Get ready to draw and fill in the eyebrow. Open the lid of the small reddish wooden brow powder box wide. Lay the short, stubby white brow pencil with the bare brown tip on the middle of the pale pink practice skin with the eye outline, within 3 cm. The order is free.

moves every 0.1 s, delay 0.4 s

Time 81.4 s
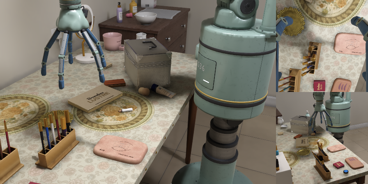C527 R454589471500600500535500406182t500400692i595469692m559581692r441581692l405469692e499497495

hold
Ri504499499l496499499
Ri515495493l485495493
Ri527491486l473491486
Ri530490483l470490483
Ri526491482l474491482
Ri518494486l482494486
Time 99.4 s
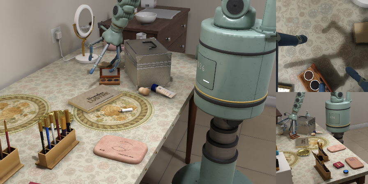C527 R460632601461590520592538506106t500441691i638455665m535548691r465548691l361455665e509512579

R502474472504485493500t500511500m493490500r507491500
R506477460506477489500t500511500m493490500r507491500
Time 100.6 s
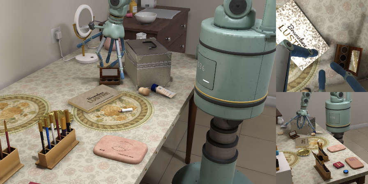C527 R469617560477597512566506575036t500476691i638455666m514520691r485520691l362455666e509494537

R528517456498467491500r499501501l499500499e497510483
R523524465497472492500t500496501i504499496e492518488
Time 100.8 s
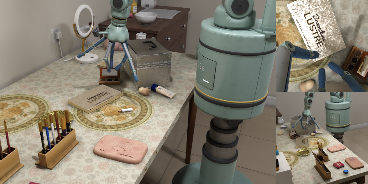C527 R477618546484598508539498592027t500480690i636456667m512516690r488516690l363456667e510493531

R514528478497482495500
R508528488498491498500
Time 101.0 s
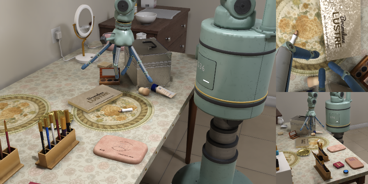C527 R485620534490599505514496599028t500480691i635456669m512516691r488517691l363455667e511493525

R503522496i504499496
R500514499
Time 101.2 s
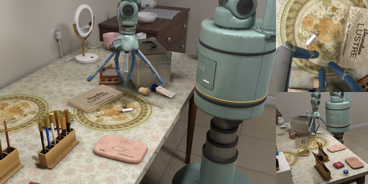C527 R491623524495600503490496599029t500479691i636456668m512517691r488517691l363455666e511494520

R501507500499500500500
hold
